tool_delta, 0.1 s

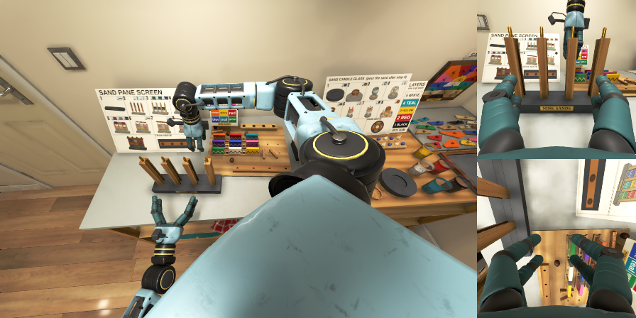R -165 506 429, -4 100 5, 1 -5 100, 44, tips 19 -30 131, 19 30 131, -19 30 131, -19 -30 131. L -224 551 197, 1 -8 100, 100 0 -1, 112, tips 19 66 131, 19 -66 131, -19 -66 131, -19 66 131. Base. Head -49 55. Camera 660, 0 82 57, 100 0 0

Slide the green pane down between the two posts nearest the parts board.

R455532544498497500499i500500500m500499500r500500500 L500500500r500500500 B500500500
